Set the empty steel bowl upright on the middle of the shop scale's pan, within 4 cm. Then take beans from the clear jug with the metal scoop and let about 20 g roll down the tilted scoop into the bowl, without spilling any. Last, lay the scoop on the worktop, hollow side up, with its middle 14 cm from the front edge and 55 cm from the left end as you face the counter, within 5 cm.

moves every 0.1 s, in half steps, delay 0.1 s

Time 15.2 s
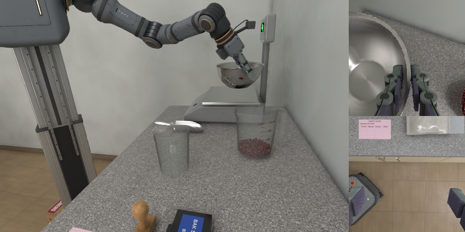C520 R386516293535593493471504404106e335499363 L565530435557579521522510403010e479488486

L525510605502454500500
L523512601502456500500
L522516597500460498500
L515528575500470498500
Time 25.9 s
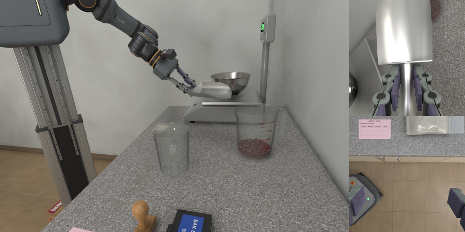C520 R386516293535593493471503404106e335499363 L514537421573569493438561450016e466492506

L541446468533522482500
L541446468533522482500
L539448470535522484500
L537452470535522486500
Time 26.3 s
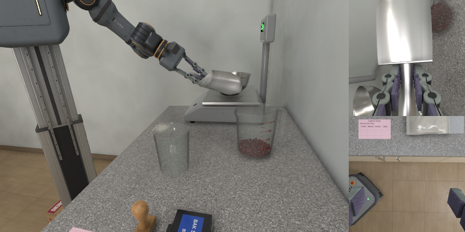C520 R386516293535593493471503404106e335499363 L522527415578562497439575474016e463503496

L537454472537522486500
L535456474538522488500
L533458474538520488500
L533460474538520490500
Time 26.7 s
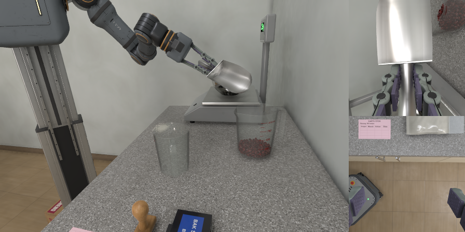C520 R386516293535593493471503404106e335499363 L529520409582557500443582501016e461508485

L531464475538520490500
L531466477538518490500
L529468479540518492500
L527470479540518494500
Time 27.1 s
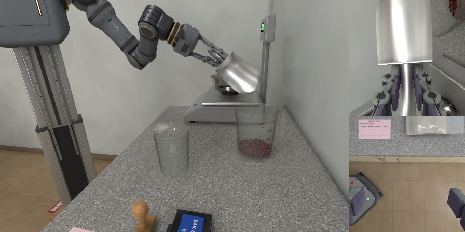C520 R386516293535593493471503404106e335499363 L535514405585552504449581527016e460511475

L525472479540518496500
L525476479540518496500
L525478481540516496500
L525480481540516496500
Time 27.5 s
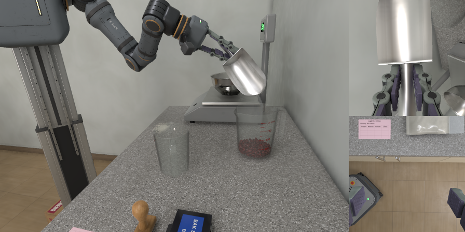C520 R386516293535593493471503404106e335499363 L540510401587549508454572553016e460511466

L523482481540516498500
L521484483540516500500
L519486485540516502500
L519488485540516502500
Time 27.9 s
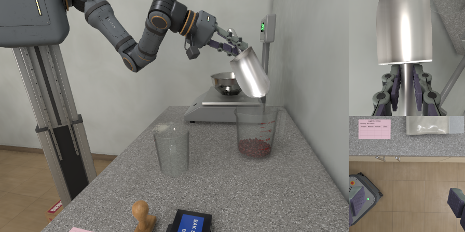C520 R386516292535593493471503404106e335499363 L545508397588547512460555574016e460510458

L519490485540518502500
L517492485540518502500
L517492485540516502500
L515494485538516504500
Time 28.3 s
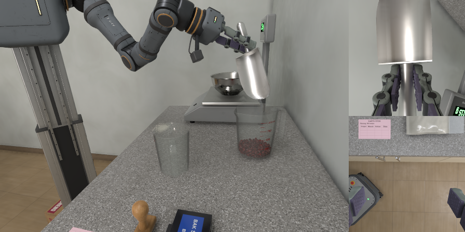C520 R386516293535593493471503404106e335499363 L549506394588545515468533589016e460509452

L515496487538516504500
L514498489538516504500
L514500491538516504500
L510500492534514504500
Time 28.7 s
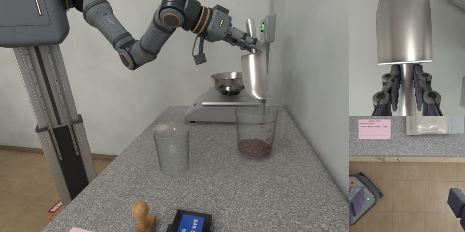C520 R386516292535593493471503404106e335499363 L552507391588544517477509597016e460507447

L508500494528512505500
hold
hold
hold
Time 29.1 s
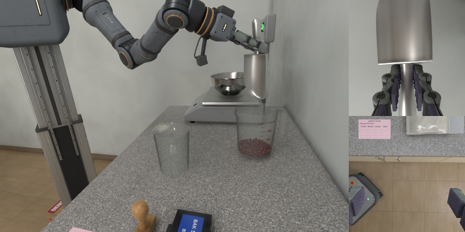C520 R386516293535593493471504404106e335499363 L554507390588543518482496598016e460506445

L496496502500500500500
hold
hold
L498496502
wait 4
L496526502504502494500
L492560502506504490500
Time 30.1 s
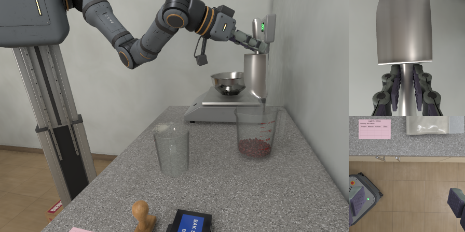C520 R386516293535593493471503404106e335499363 L554507390588543518482496598016e460506446

L488600501507506488500
L486620499507506486500
L486632497507508486500
L484630497505508488500
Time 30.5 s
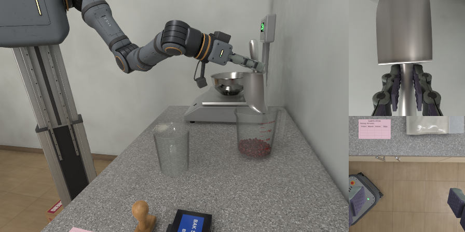C520 R386516293535593493471503404106e335499363 L552525390592535517484492598016e453512448

L486606499504508492500
R498498502 L490578500
L496554500
L498542502
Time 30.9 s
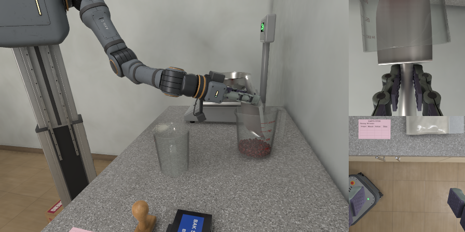C520 R386516292535593493471503404106e335499363 L551544389594530514488491599016e450513446

L498534502
L498530504
L498524504
hold
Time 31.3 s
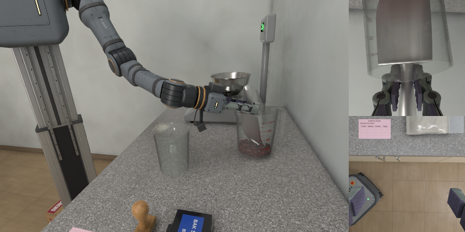C520 R386516293535593493471504404106e335499363 L550550389595529514488491599016e450512444

hold
hold
hold
hold
